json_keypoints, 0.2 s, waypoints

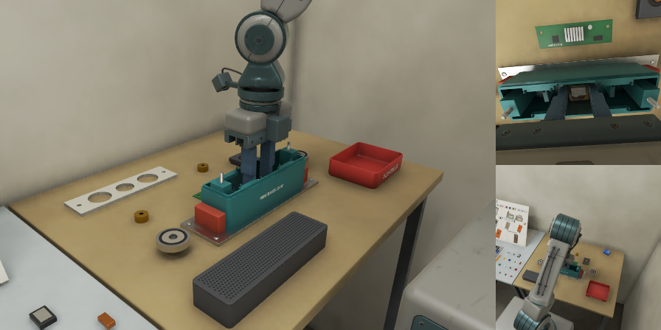R 479 75 847, 0 0 -100, 10 -100 0, 33. Camera 70 514 1138, 64 -65 -41, -70 -71 2
{"arm": {"points": [479.5, 75.4, 966.7, 476.9, 101.4, 846.6, 482.1, 48.8, 846.7]}}

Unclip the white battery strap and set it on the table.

{"arm": {"points": [480.2, 74.8, 965.7, 478.8, 89.9, 845.6, 481.8, 59.2, 845.7]}}
